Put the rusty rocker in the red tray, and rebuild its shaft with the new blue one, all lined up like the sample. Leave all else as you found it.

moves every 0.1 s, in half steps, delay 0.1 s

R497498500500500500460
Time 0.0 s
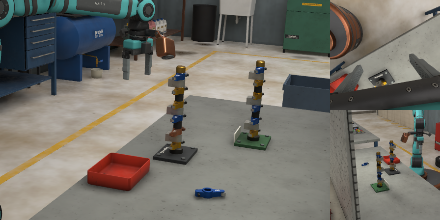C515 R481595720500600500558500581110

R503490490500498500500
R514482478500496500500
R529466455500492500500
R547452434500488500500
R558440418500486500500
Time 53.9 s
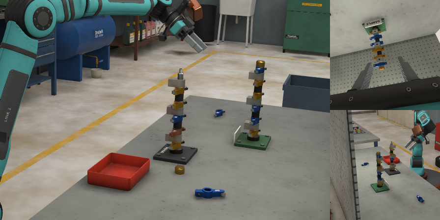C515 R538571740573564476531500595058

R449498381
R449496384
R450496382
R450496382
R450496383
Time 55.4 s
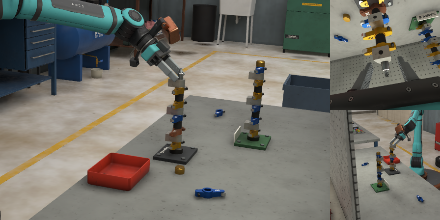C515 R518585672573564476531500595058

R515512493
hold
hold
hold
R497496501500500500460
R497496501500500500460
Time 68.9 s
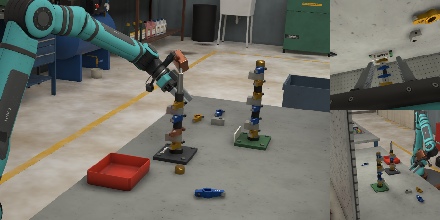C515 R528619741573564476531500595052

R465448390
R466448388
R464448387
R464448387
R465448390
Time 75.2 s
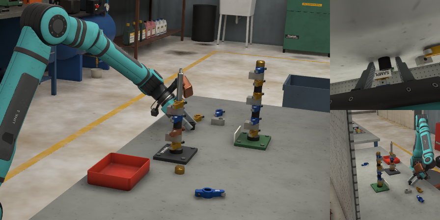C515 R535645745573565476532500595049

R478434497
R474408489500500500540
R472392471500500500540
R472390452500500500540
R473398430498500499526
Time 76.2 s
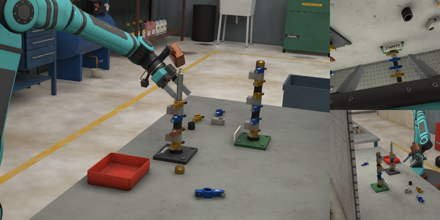C515 R523611723573564476531500595105

R460460385
R460460385
R460462385
R461462384
R463464385500500500500
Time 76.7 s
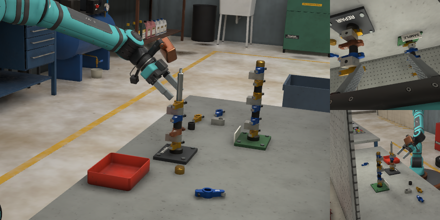C515 R515602696573564476532500595105

R469468386
R493490408
R524518434
R543538462
R541534480
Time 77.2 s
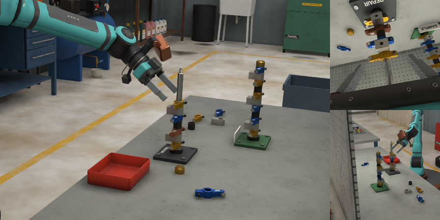C515 R512599672573564476531500595105

R524520490
hold
hold
hold
R498498499500500500460
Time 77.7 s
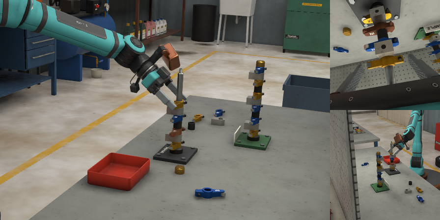C515 R518604670573564476532500595105

R498498499500500500460
R498498499500500500460
R496496499500500500490
R496496499500500500490
R497482501501500498490
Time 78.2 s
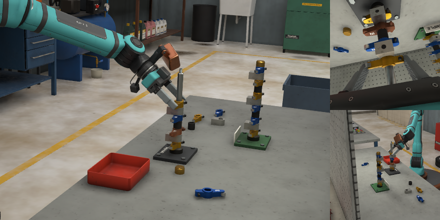C515 R518604669573564476532500595082

R497462501
R497430501
R497400501
R496378499
R497368501
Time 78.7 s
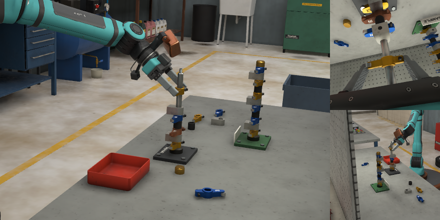C515 R518591670573564476532500595082

R499370504
R504376512
R517422539
R535486568
R545546587
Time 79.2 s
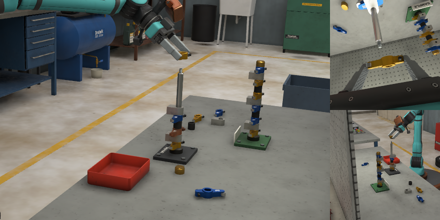C515 R520566674573564476532499595082

R545578587
R539588580
R537590576
R539592578500500500500
R539592578
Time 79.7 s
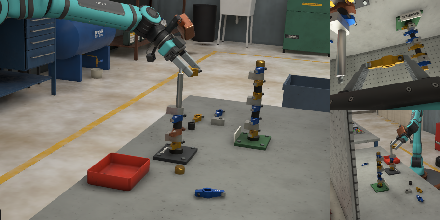C515 R530584694573564476532500595082

R539592578
R538590576
R537592578
R537592578
R538592576
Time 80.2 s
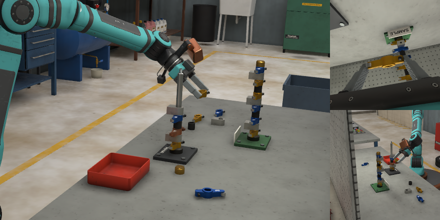C515 R540607712573564475532500595082

R538590576
R538592576
R537594574
R530596559
R520594542
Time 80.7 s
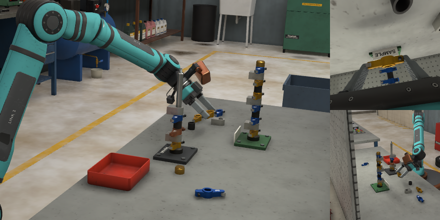C515 R550630730573564475532500595082

R509580523
R502558508
R499532502
hold
hold
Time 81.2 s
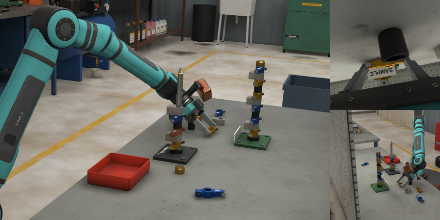C515 R552645734573564475532500595082

R498498499500500500520
hold
hold
hold
R497496501
R493484503
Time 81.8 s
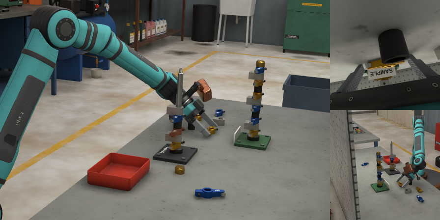C515 R552645734573564475532500595102

R486466503
R471442497
R455424488500500500460
R435420470500500500460
R422428454500500500460
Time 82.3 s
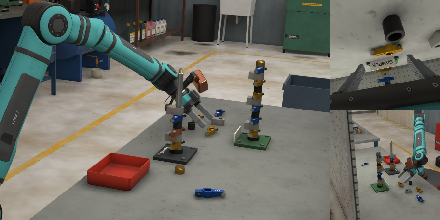C515 R546635733573564475532500595087

R413438440
R409442438
R409442438
R411442439
R412442437
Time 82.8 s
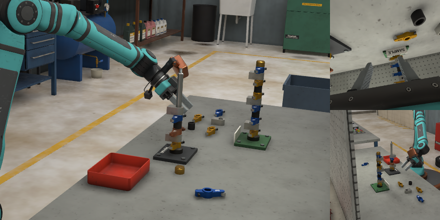C515 R526621720573564476532500595058

R411442436
R411440436
R411440439
R412442437
R415444434
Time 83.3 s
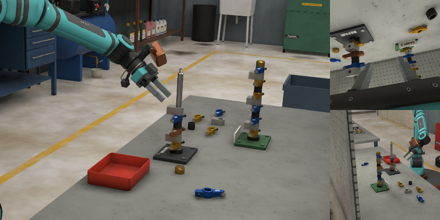C515 R505607705573564476532500595058

R438450421
R470460409
R517480405
R554498411
R578514422
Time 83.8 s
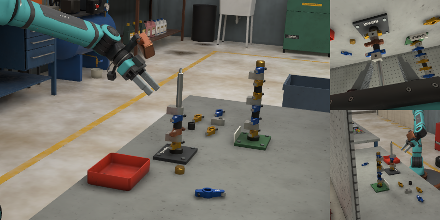C515 R499599685573564476532500595058

R584524431
R578532447
R569542463
R555540477
R540532484
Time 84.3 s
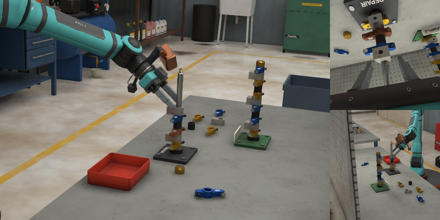C515 R517606672572565476532500595058

R521518490
R508506496
hold
hold
R497498501500500500460
R497498501500500500460
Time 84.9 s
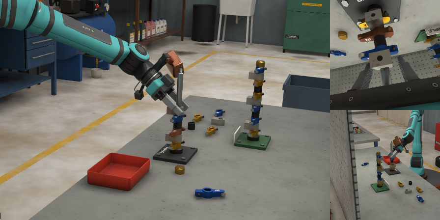C515 R521610670573564475532500595058

R498498499500500500460
R498496499500500500463
hold
hold
R497492501
R497474501
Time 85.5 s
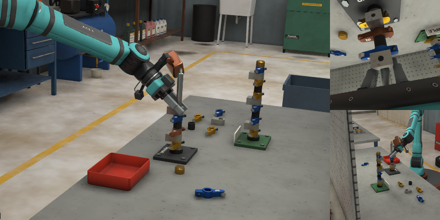C515 R521610670572564475532500595032

R497448501
R498416499501500498500
R498390499
R497376501
R497370501
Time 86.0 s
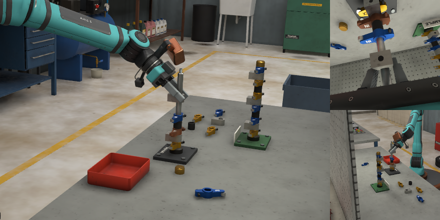C515 R521597670573564476532500595032

R497370501
R508380510
R532414534
R554464556
R562526562
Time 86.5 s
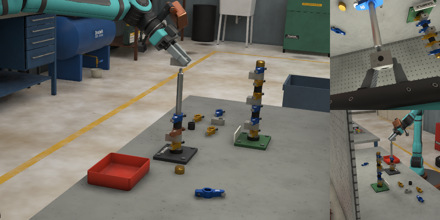C515 R523569673573564476532500595032

R553572553
R543600544
R535608538
R533612537
R531614536
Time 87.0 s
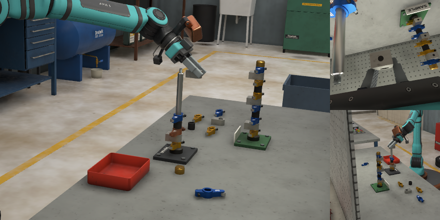C515 R536585685573564475532500595032

R531614536
R531614536
R534612535
R534612535
R532612534
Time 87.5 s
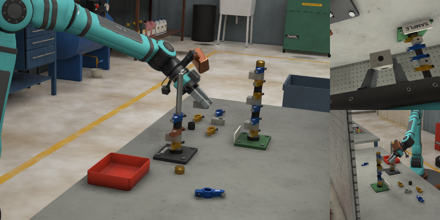C515 R544613694573564475532500595032

R527612531
R520606521
R511594512
R503570507
R499544502
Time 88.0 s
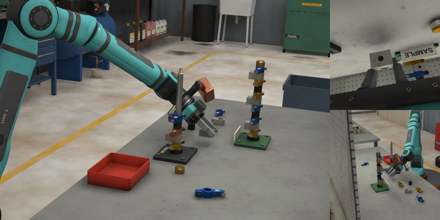C515 R551639700573564475532500595032

R497520501
hold
hold
R497498501500500500523
hold
